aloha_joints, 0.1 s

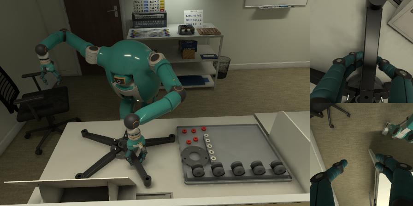R joints 114 138 -85 130 108 -87 -94, 284 -472 192, 1 0 -100, -35 94 0, 67, tips 0 -43 145, 12 41 147, -12 42 147. L joints 91 61 -58 75 -103 91 -7, 619 304 53, 3 8 -100, 76 -64 -3, 26, tips 0 41 145, 12 -2 147, -12 -2 146. Torso joints 378. Base. Camera 1249 635 872, -77 -29 -56, -33 94 -3
[1.589, 1.059, -1.011, 1.305, -1.795, 1.588, -0.121, 0.20, 0.000, 0.041, 0.145, 0.012, -0.002, 0.147, -0.012, -0.002, 0.146, 1.996, 2.408, -1.485, 2.262, 1.876, -1.527, -1.637, 0.53, 0.000, -0.043, 0.145, 0.012, 0.041, 0.147, -0.012, 0.042, 0.147, 0.378, 0.000, 0.000, 0.000]

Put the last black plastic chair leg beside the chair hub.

[1.569, 1.045, -1.013, 1.278, -1.791, 1.564, -0.139, 0.09, 0.000, 0.010, 0.138, 0.012, 0.022, 0.132, -0.012, 0.020, 0.134, 1.996, 2.409, -1.485, 2.262, 1.876, -1.527, -1.637, 0.53, 0.000, -0.043, 0.145, 0.012, 0.042, 0.147, -0.012, 0.042, 0.147, 0.378, 0.000, 0.000, 0.000]
